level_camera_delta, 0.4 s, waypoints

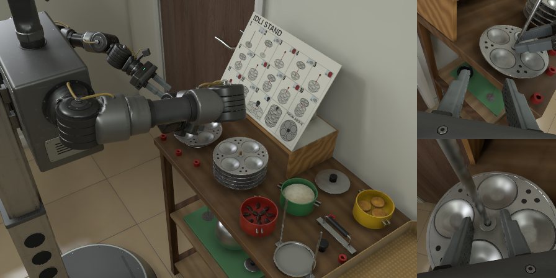R -47 1042 1276, 43 65 63, 83 0 -56, 34. L -166 988 1412, 79 50 -35, -40 0 -92, 42. Base. Camera 1962, 0 65 76, 100 0 0

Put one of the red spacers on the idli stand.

R500458441500495500500 L525499430502500506500 B500500500
